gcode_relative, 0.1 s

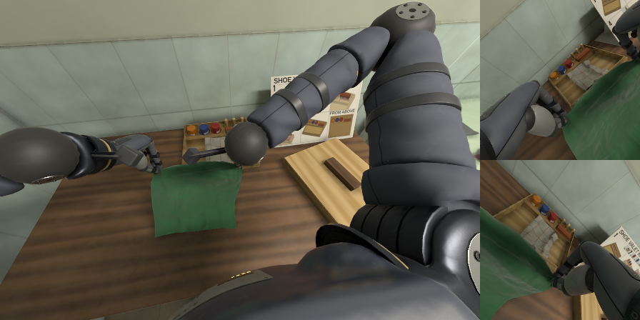R 396 -134 193, 1 -10 -100, 98 -20 3, 0, tips 15 36 126, 17 48 125, 6 47 126, -10 43 56, -22 42 51. L 432 81 234, 2 -11 -99, -89 45 -6, 0, tips 13 -40 124, 19 -49 125, 3 -49 125, -10 -43 56, -22 -42 51. Base. Head -22 52. Camera 120 -29 580, 57 -23 -79, -38 -92 0

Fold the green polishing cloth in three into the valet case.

T1 G91 G1 X9.1 Y-3.9 Z18.7 A-1.3 B-0.2 C0.3 S0.2
T2 G91 G1 X11.4 Y-4.5 Z15.0 A-1.1 B-0.3 C0.0 S0.0
